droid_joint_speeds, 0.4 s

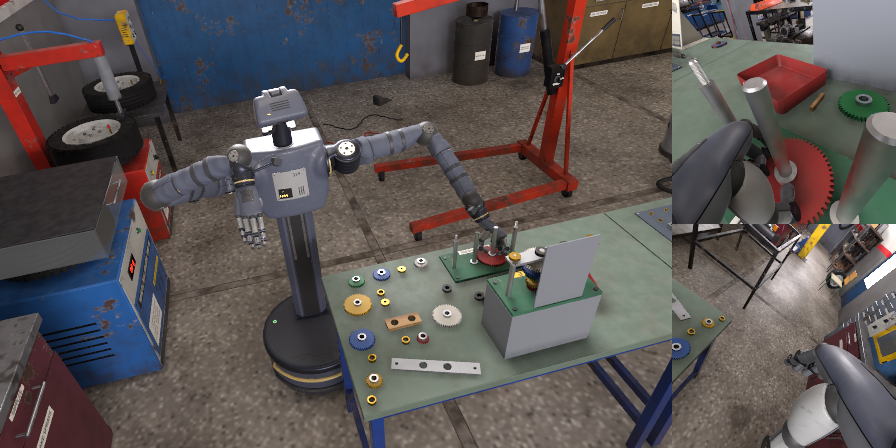R joints 116 39 -76 108 -96 99 -112, 493 -127 411, 0 0 -100, 100 0 0, 96, tips 15 -12 123, 21 106 124, 4 106 125, -13 107 122, -28 104 102. L joints 63 100 -101 85 69 -10 73, 406 683 30, 37 -24 -90, -57 -82 -1, 16, tips 16 -25 108, 17 -68 109, 6 -45 63, -10 -43 56, -22 -42 51. Torso joints 716. Base. Camera 1619 -62 1230, -79 11 -60, 21 97 -9

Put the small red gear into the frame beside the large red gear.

[0.00, 0.00, 0.00, 0.00, 0.00, 0.00, 0.00, 0.00, 0.000, 0.000, 0.000, 0.000, 0.000, 0.000, 0.000, 0.000, 0.000, 0.000, 0.000, 0.000, 0.000, 0.000, 0.000, -0.05, 0.18, 0.33, 0.16, 0.40, -0.26, -0.43, 0.77, 0.000, 0.004, -0.004, -0.002, -0.006, -0.003, 0.000, 0.005, 0.022, 0.000, 0.007, 0.019, 0.000, 0.004, 0.012, 0.000, 0.000, 0.000, 0.000]
